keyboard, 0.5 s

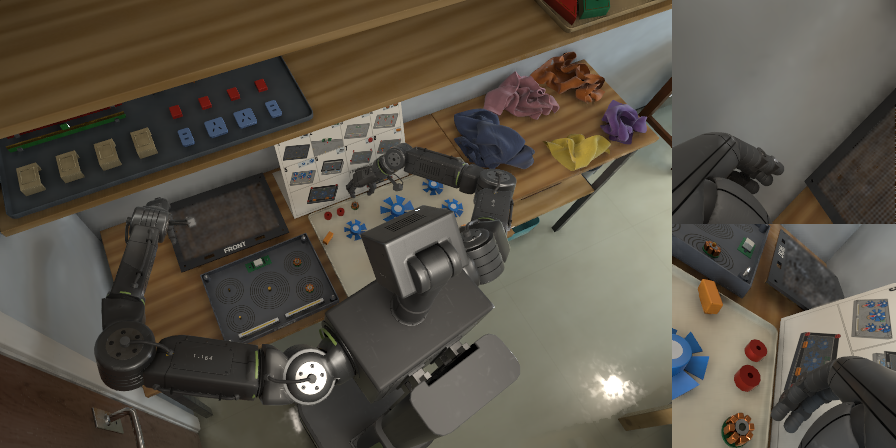R 134 1305 807, 0 100 0, -100 0 -7, 37, tips 13 15 104, 20 64 105, 5 64 106, -8 34 55, -18 33 50. L -373 1078 567, 0 100 0, 33 0 -94, 81, tips 13 10 103, 18 -89 104, 3 -90 105, -11 -90 102, -24 -88 86. Base. Camera 1362, 4 88 47, 100 -4 0

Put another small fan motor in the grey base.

R> a13 f19 s16 q8
